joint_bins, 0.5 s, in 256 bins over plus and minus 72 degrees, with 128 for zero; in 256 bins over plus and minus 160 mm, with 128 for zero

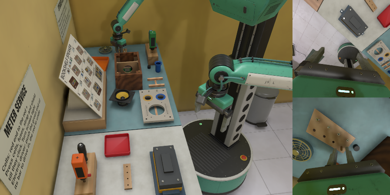R joints 1 68 -44 61 87 -43 -32, 323 -714 45, 0 0 -100, -25 97 0, 28. L joints 54 52 -64 105 68 -92 48, 550 289 334, 0 0 -100, 0 -100 0, 110. Torso joints 929. Base. Camera 1097 652 963, -45 -61 -65, -80 60 -1

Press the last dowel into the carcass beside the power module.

129 126 128 125 127 129 127 0 128 128 128 128 128 128 128 255 128 128 128 128
